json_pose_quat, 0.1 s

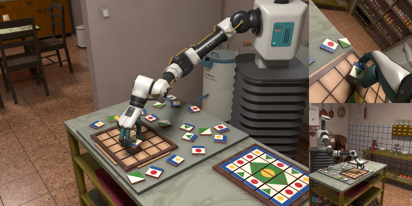R 464 -645 78, 0 1 -100, 84 -55 -1, 46, tips 14 15 125, 24 75 125, 6 76 125, -10 43 56, -22 42 51. Base. Camera 1475 -466 751, -89 -8 -45, -7 100 -3
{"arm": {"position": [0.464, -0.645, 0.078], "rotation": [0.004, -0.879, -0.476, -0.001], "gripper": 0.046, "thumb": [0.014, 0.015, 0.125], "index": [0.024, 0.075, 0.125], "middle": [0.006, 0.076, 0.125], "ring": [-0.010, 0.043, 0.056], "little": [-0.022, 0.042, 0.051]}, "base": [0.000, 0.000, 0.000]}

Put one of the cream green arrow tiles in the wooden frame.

{"arm": {"position": [0.468, -0.673, 0.071], "rotation": [0.000, -0.915, -0.404, 0.000], "gripper": 0.032, "thumb": [0.015, 0.027, 0.123], "index": [0.023, 0.069, 0.124], "middle": [0.006, 0.071, 0.124]}}
